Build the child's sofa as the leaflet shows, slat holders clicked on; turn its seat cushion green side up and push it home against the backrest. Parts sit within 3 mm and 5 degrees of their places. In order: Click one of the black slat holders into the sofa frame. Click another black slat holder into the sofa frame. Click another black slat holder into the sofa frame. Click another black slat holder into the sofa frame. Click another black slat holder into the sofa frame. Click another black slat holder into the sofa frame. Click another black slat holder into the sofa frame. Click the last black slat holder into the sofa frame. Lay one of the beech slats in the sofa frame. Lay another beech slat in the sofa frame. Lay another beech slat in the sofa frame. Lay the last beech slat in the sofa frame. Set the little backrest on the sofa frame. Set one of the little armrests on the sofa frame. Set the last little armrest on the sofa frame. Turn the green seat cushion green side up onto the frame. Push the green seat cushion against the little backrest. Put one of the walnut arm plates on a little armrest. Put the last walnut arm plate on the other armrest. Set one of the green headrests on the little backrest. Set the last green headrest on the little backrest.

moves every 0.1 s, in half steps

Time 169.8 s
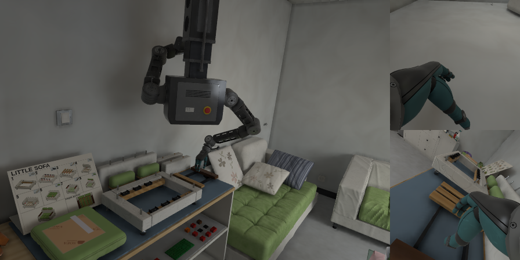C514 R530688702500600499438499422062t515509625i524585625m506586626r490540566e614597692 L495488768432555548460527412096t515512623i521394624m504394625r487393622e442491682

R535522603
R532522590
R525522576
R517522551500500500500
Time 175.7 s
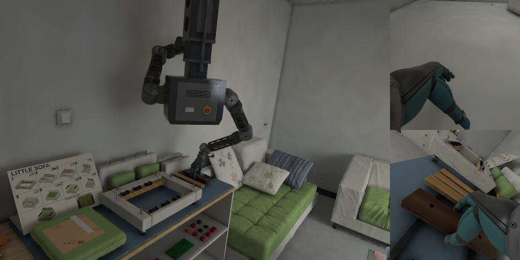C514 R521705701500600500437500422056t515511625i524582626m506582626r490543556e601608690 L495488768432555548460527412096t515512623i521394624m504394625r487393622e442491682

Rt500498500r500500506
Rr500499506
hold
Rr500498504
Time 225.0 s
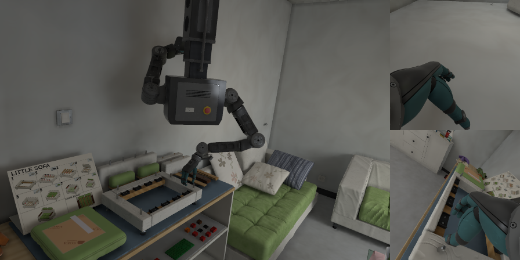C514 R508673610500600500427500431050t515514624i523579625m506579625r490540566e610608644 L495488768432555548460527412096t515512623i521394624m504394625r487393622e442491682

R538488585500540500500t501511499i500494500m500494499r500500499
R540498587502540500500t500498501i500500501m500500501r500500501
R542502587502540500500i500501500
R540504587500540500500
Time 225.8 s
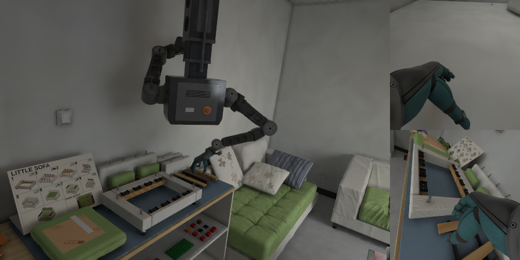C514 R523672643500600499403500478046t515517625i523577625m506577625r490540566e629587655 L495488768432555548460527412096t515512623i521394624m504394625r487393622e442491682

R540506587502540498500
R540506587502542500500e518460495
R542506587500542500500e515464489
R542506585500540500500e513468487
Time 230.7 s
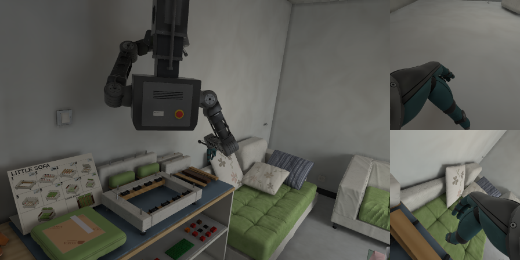C514 R544679728499600500539501592046t515517625i523577625m506577625r490540566e561616619 L456488719432555548460527413096t515512623i521394624m504394625r487393622e402491633

B468546500
B474539500
B480531500
B485522500
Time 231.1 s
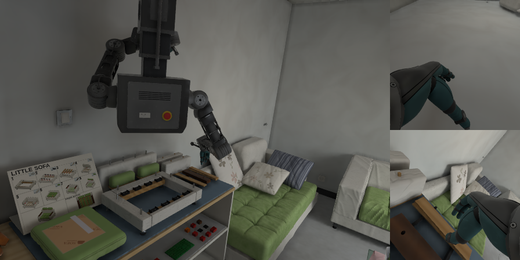C514 R531679713499600500538500592046t515517625i523577625m506577625r490540566e548616603 L443488703432555548460527413096t515512623i521394624m504394625r487393622e389491617

B492512500
hold
hold
hold
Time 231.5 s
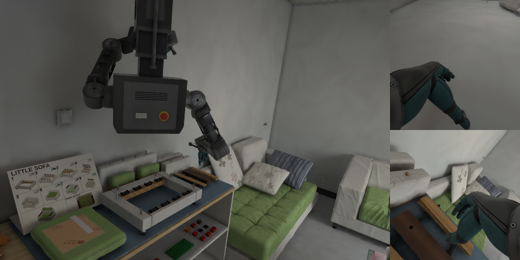C514 R530679710500600500538500592046t515517625i523577625m506577625r490540566e546616600 L441488700432555548460527413096t515512623i521394624m504394625r487393622e387491614

hold
hold
hold
hold
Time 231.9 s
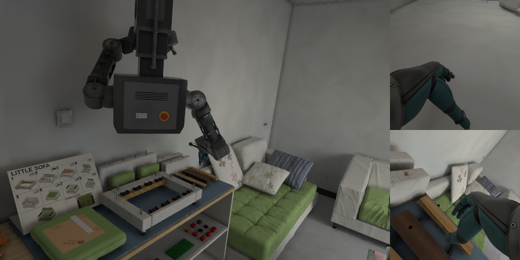C514 R530679710500600500538500592046t515517625i523577625m506577625r490540566e546616600 L441488700432555548460527412096t515512623i521394624m504394625r487393622e387491614

R507520511500510500500
R514540523500520500500
R518562535500530500500
R521570540500534498500
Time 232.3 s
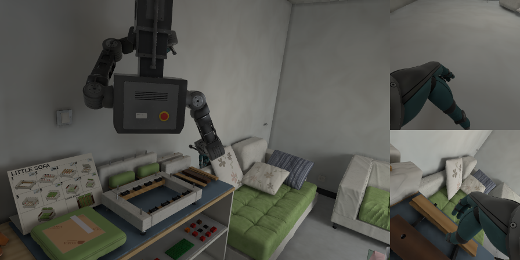C514 R533688715499600500552501585046t515517625i523577625m506577625r490540566e540618605 L441488700432555548460527412096t515512623i521394624m504394625r487393622e387491614

R516568531500528498500
R509554519500518498500
R506532506
hold
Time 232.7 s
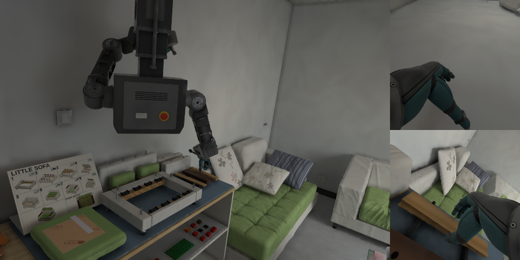C514 R535697719500600499561500579046t515517625i523577625m506577625r490540566e531620613 L441488700432555548460527412096t515512623i521394624m504394625r487393622e387491614

hold
hold
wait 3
R502500502
hold
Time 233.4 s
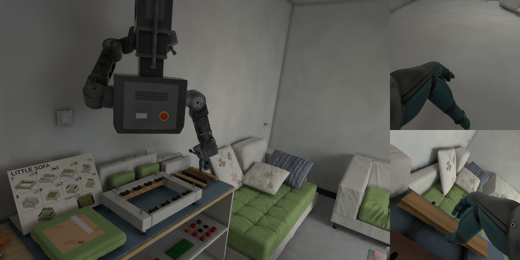C514 R535697719500600500561500579046t515517625i523577625m506577625r490540566e531620613 L441488700432555548460527412096t515512623i521394624m504394625r487393622e387491614

hold
hold
R502500502502506500500t500496500i500503500m500503500
R502500502502510500500
hold
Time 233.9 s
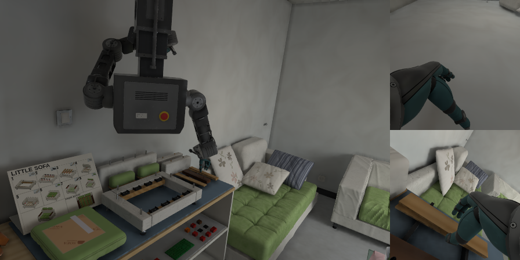C514 R535697719500600500563500578049t515515625i523579625m506579625r490540566e530620613 L441488700432555548460527412096t515512623i521394624m504394625r487393622e387491614

hold
hold
R500500502
hold
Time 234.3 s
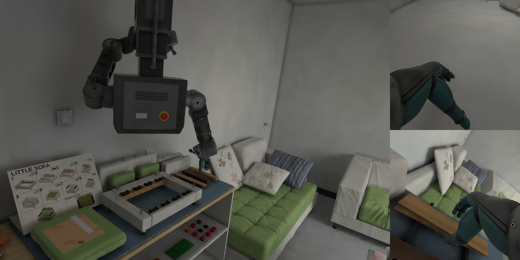C514 R535697719500600500564500576052t515513625i523580625m506580625r490540566e530620613 L441488700432555548460527412096t515512623i521394624m504394625r487393622e387491614

hold
R500512500
R500524500
R500528500
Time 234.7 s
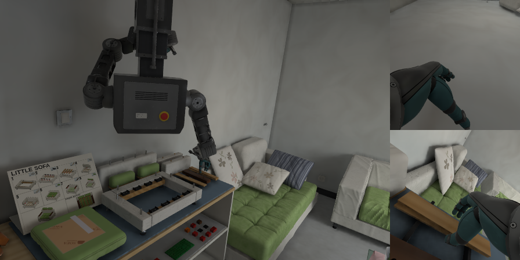C514 R535700719500600500564500577052t515513625i523580625m506580625r490540566e529620614 L441488700432555548460527412096t515512623i521394624m504394625r487393622e387491614

R500522502
R500514500
hold
hold
Rt500507500i500494500m500494500
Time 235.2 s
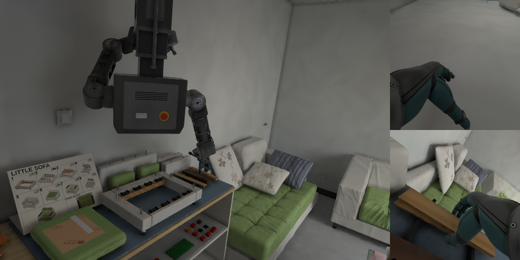C514 R535703720500600500564500577052t515513625i523580625m506580625r490540566e528620615 L441488700432555548460527412096t515512623i521394624m504394625r487393622e387491614

Rt500513500i500488500m500488500
Ri500488500m500488500
Rt500506499i500498500m500497499r500500499
Rt500507498i500500499m500500499r500500498
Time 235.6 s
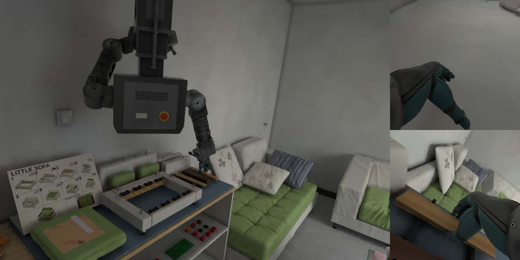C514 R535703720500600501564500577035t515521625i524571626m506571626r490540566e528620615 L441488700432555548460527412096t515512623i521394624m504394625r487393622e387491614

Rt501513497i500496499m500495498r500500497
Ri499493499m500493499
Rt501512498i499492499m500491498r500501498
Rt501513498i499492499r500501498
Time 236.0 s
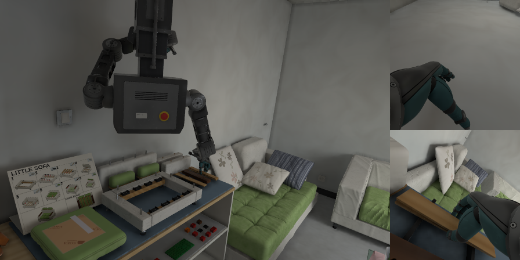C514 R535703720500600500564500576034t515523624i523571625m507571626r490541563e528620615 L441488700432555548460527412096t515512623i521394624m504394625r487393622e387491614

Rt501515497
Rt501517496i499492498m499492497
Rt501518496r500500499
R500494500t502519495i499491498m499491497r500500498
R498486498t502520495
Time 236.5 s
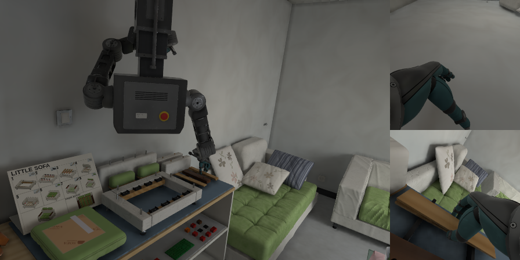C514 R535702720500600500564500576033t515523625i523571625m506571625r490541561e528620615 L441488700432555548460527412096t515512623i521394624m504394625r487393622e387491614

R493472489t502521494i499490498m500490497r500500498
R484462475t502522494
R471456458t502523494i499489498m500489497r500501498
R458454439500498500500t502523493i499488497m500488496e519508433
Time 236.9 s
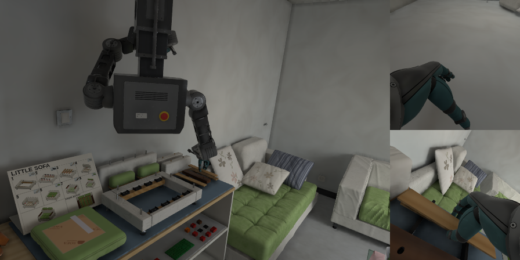C514 R532695715500600501564499576033t515523624i523571625m506571625r490542559e530621608 L441488700432555548460527412096t515512623i521394624m504394625r487393622e387491614

R447456424t502524493i499487497e517506423
R442460414t502526492m499487495r500500499
R436466410500498500500
R434468409i499486496m499486495r500501498
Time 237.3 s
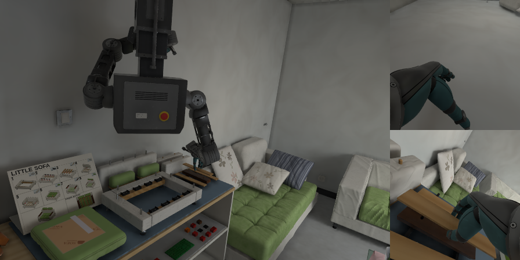C514 R521687699500600501563499577032t515524624i524571625m506571625r490542557e532623592 L441488700432555548460527412096t515512623i521394624m504394625r487393622e387491614

R436468408
R436466410m500487496
R436468410500498500500i498487497e493492429
R436468410i498488497m500488496e493488431
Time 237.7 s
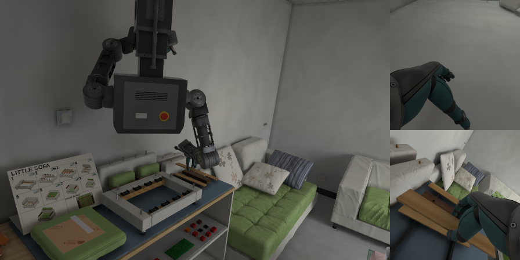C514 R510681682500600502563499578032t515523625i524570625m506571625r490543556e530622576 L441488700432555548460527412096t515512623i521394624m504394625r487393622e387491614

R436468410e490486433
R434468409t502524493e498482442
R436470410500498500500e513480455
R436474408e511480457
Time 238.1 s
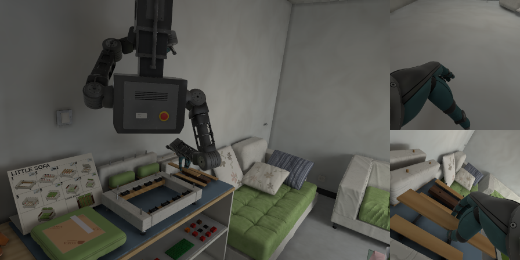C514 R495674662500600502562498578033t515523625i523571625m507571625r490543556e530618564 L441488700432555548460527412096t515512623i521394624m504394625r487393622e387491614

R436482406498498498500i499488497e497482452
R432490405e498482464
R432500407500498500500e506484476
R434506407e500486474
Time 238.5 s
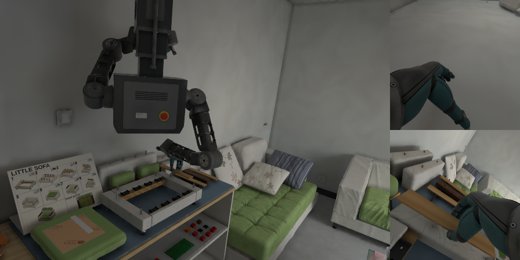C514 R482671642501600502561497579033t515523625i524570625m507571625r490543556e531615557 L441488700432555548460527412096t515512623i521394624m504394625r487393622e387491614

R438512412500498500500e495492478
R443512420e498498494
R458512441
R473508458
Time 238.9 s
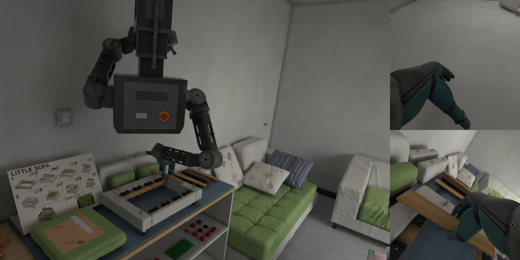C514 R471674627501600503561497579033t515523625i524570625m507571625r490543556e531614554 L441488700432555548460527412096t515512623i521394624m504394625r487393622e387491614

R484506475
R491502489
R498500498
hold
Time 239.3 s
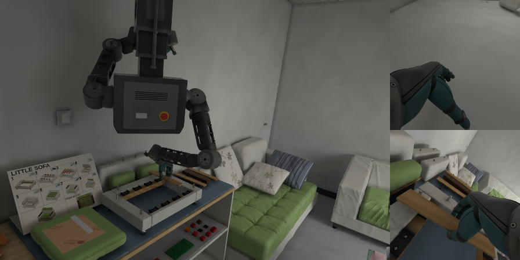C514 R468675623501600503561497579033t515523625i524570625m507571625r490543556e529613553 L441488700432555548460527412096t515512623i521394624m504394625r487393622e387491614

hold
B498502498
B493510491
B485523481
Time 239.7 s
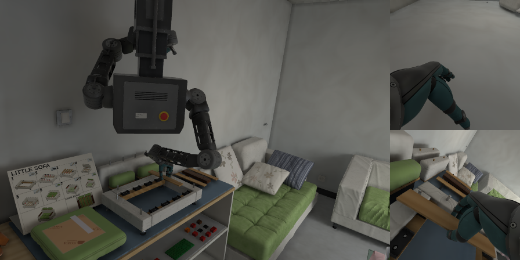C514 R469675623501600502561497579033t515523625i524570625m507571625r490543556e528613551 L441488700432555549460527413096t515512623i521394624m504394625r487393622e387491614

B476536471
B468545463
B463550457
B460551455
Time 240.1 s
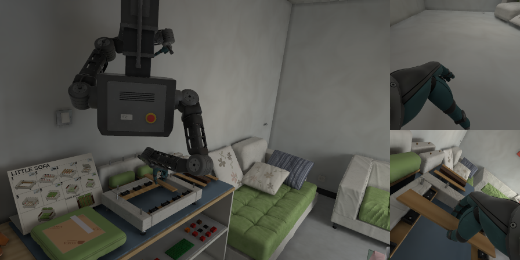C514 R463675607501600502567498574033t515523625i524570625m507571625r490543556e514613527 L442488686436555554452527416096t515512623i521394624m504394625r487393622e380491604

B459549456
B461544460
B466536466
B474526474
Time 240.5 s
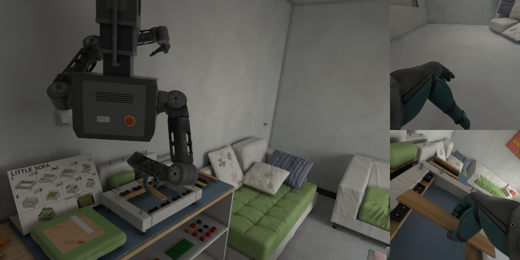C514 R452675581501600502576498564033t515523625i524570625m507571625r490543556e497613500 L442488663444555562442527423096t515512623i521394624m504394625r487393622e371491591

B484515484
hold
hold
hold
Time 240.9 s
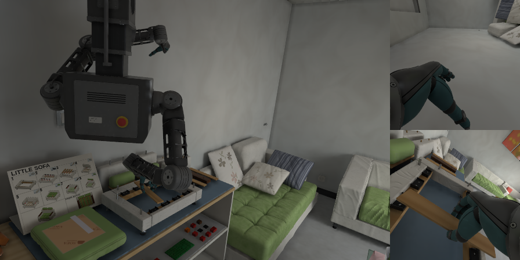C514 R451675576502600502578497562033t515523625i524570625m507571625r490543556e492613493 L443488658446555564440527425096t515512623i521394624m504394625r487393622e370491588

hold
hold
hold
R489500491502492496500
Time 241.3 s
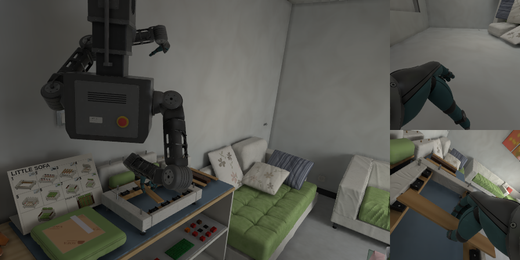C514 R451675577501600502578498562033t515523625i524570625m507571625r490543556e492613493 L443488658446555563440527425096t515512623i521394624m504394625r487393622e370491588

R477498480506484494500
R466498468509474491500
R462500463509472491500
R468508470509476491500
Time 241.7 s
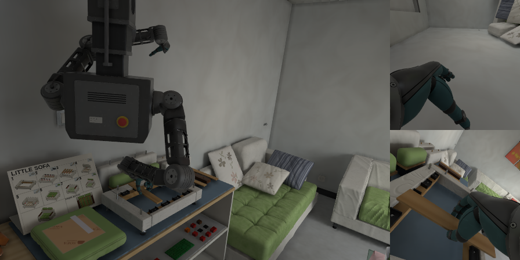C514 R445674571507599508568490573033t515523625i524570625m507571625r490543556e495612492 L443488658446555563440527425096t515512623i521394624m504394625r487393622e370491588

R479514481506484494500
R491512491
R496504498500496500500
hold
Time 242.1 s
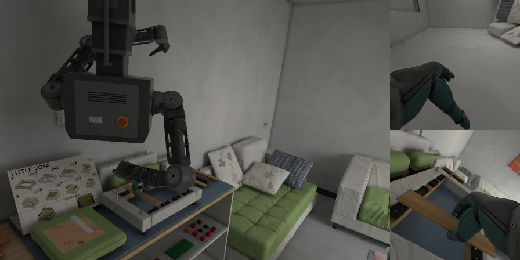C514 R442676569508599511562486577033t515523625i524570625m507571625r490543556e496612492 L443488658446555563440527425096t515512623i521394624m504394625r487393622e370491588

hold
hold
R494508500502502500500
R488516499
R484524501502502500500
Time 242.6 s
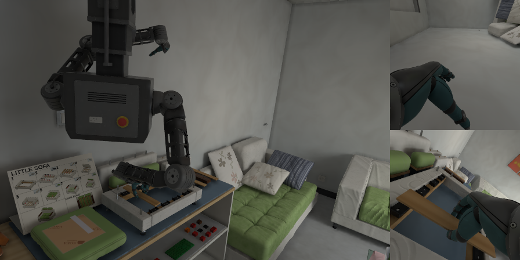C514 R441678569508599512562486577033t515523625i524570625m507571625r490543556e495612492 L443488658446555563440527425096t515512623i521394624m504394625r487393622e370491588

R488526501
R494524500
R498520498
R498516496
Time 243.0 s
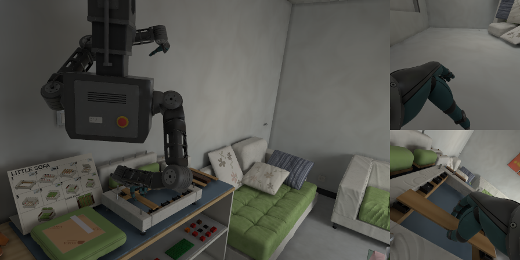C514 R440683569509599512562485577033t515523625i524570625m507571625r490543556e492613493 L443488658446555563440527425096t515512623i521394624m504394625r487393622e370491588

R496512496
R498510498494500504500
R502508502489500509500
R502508502485500513500
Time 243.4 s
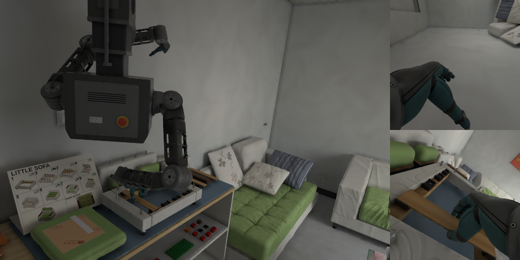C514 R439685568506599508563490577033t515523624i524571625m507571625r490543556e492614494 L443488658446555563440527425096t515512623i521394624m504394625r487393622e370491588

R504506502485500513500
hold
hold
hold
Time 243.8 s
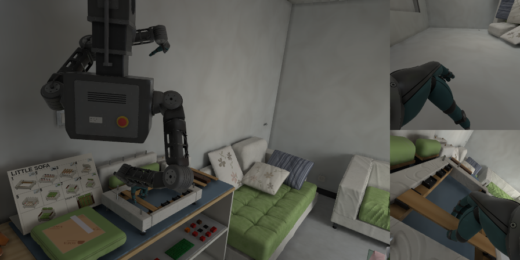C514 R440686569500600502563498578033t515523625i524571625m507571625r490543556e493613494 L443488658446555563440527425096t515512623i521394624m504394625r487393622e370491588

Rt501512498i499494499m500494499
Rt500499500i500499500m500499500
Rt500498500i500502500m500502500
Rt500496500i500504500m500504500
Rt500494500i500507500m500507500r500499502
Ri500506500r500498506
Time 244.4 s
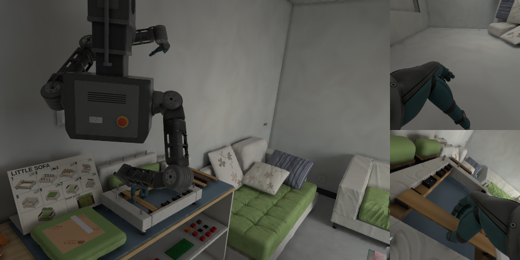C514 R440686568500600502563498578041t515519625i524575625m507575626r490543556e493613494 L443488658446555563440527425096t515512623i521394624m504394625r487393622e370491588

Rt500497500i500503500m500503500r500497507
Rr500498506
Ri500499500r500499504
Rr500500503
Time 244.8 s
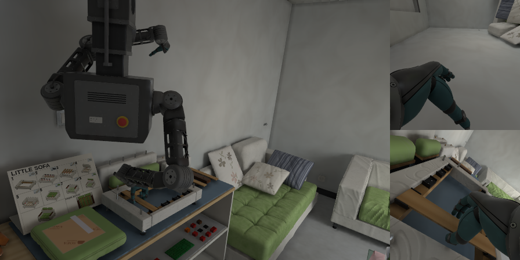C514 R440686568500600502563498578047t515516625i524578625m507578626r490540563e493613494 L443488658446555563440527425096t515512623i521394624m504394625r487393622e370491588

hold
hold
R500490500
R502478502
R513468511e514498501
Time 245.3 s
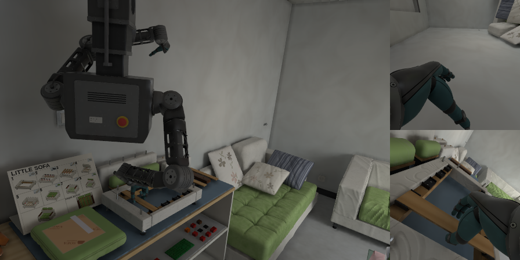C514 R440685569500600502563498578047t515516625i524577625m507578626r490540566e494613493 L443488658446555563440527425096t515512623i521394624m504394625r487393622e370491588

R527466522e522498505
R547470539e531498512
R563476552e537498517
R580488565e544500525
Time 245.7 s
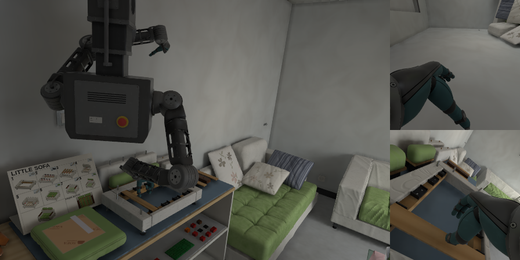C514 R448678575500600502563499578047t515516625i524577625m507578626r490540566e500612495 L443488658446555563440527425096t515512623i521394624m504394625r487393622e370491588

R587496574e546502531
R591500576e548502535
R591500576e546500537
R591498576e545498539
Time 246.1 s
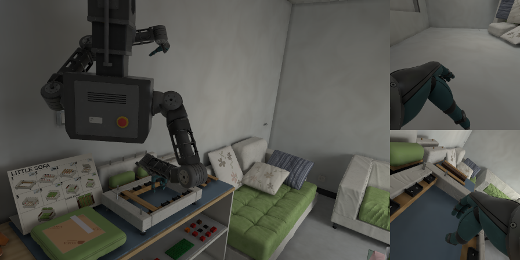C514 R466677590500600502563499578047t515516625i524577625m507578626r490540566e509613502 L443488658446555563440527425096t515512623i521394624m504394625r487393622e370491588

R591500576e543496541
R591500576e543496543
R591500574e541494543
R591500576e539494545
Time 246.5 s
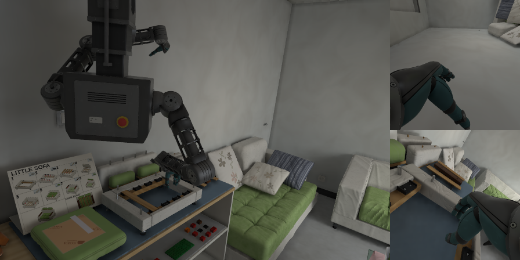C514 R484677606500600502563498578047t515516625i524577625m507578626r490540566e518612510 L443488658446555563440527425096t515512623i521394624m504394625r487393622e370491588

R591500574e535492546
R591500576e533492548
R591500576500500500500e531492548
R591500576e529492550
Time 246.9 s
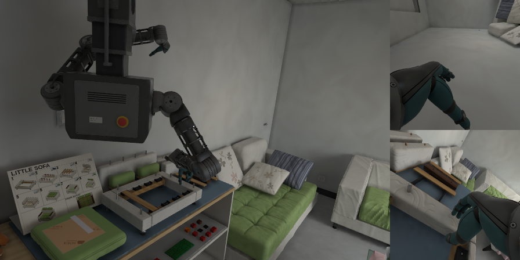C514 R502677621500600502563499578047t515516625i524577625m507578626r490540566e525610520 L443488658446555563440527425096t515512623i521394624m504394625r487393622e370491588

R591500574e529490552
R591500574
R591500574
R589500576
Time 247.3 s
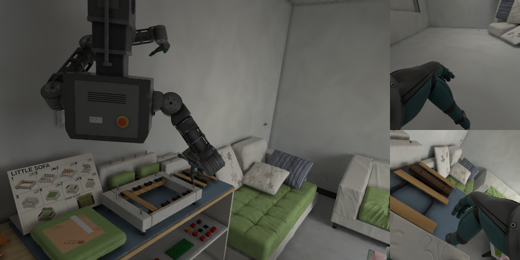C514 R520677637500600501563499578047t515516625i524577625m507578626r490540566e530608530 L443488658446555563440527425096t515512623i521394624m504394625r487393622e370491588

R589498574
R582498568
R568500557
R549502541
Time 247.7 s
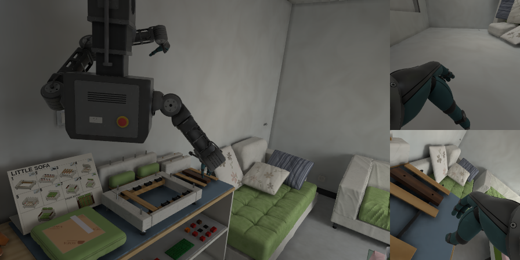C514 R537677650500600501563499578047t515516625i524577625m507578626r490540566e531607542 L443488658446555563440527425096t515512623i521394624m504394625r487393622e370491588

R532500528
R515500513
hold
hold
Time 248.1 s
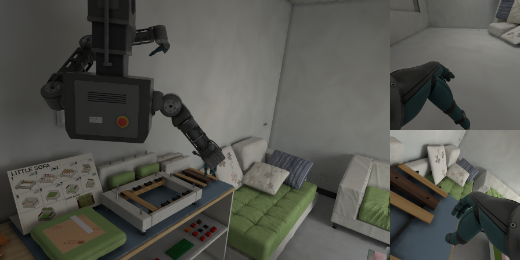C514 R541677654500600501563499578047t515516625i524577625m507578626r490540566e531607545 L443488658446555563440527425096t515512623i521394624m504394625r487393622e370491588

hold
hold
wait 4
B503497504
B512489514
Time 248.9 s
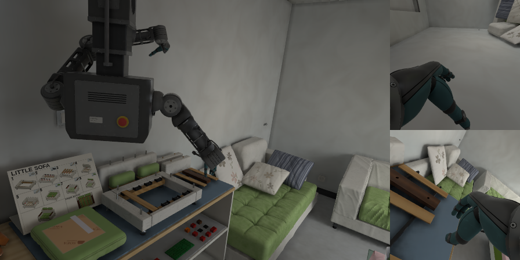C514 R540677655500600501562499578047t515516625i524577625m507578626r490540566e532607546 L442488658445555563440527424096t515512623i521394624m504394625r487393622e370491588

R500498504 B524479529
B534468543
B540461553
B541457556
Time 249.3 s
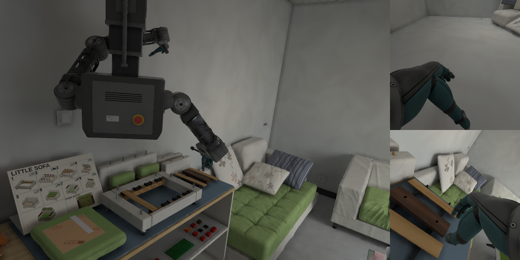C514 R535677684500600502552498585047t515516625i524577625m507578626r490540566e539607571 L437488675438555556450527418096t515512623i521394624m504394625r487393622e373491595

B538458553
B530463545
R500502496 B521473532
B510486517
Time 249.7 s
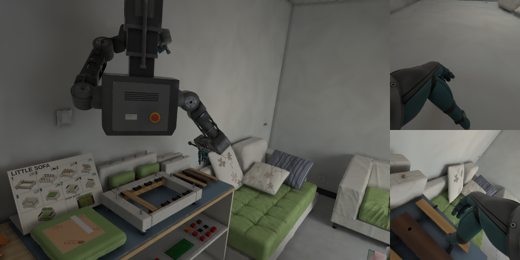C514 R529677710500600502542498591047t515516625i524577625m507578626r490540566e546607600 L433488690432555548460527413096t515512623i521394624m504394625r487393622e379491604

hold
hold
hold
hold
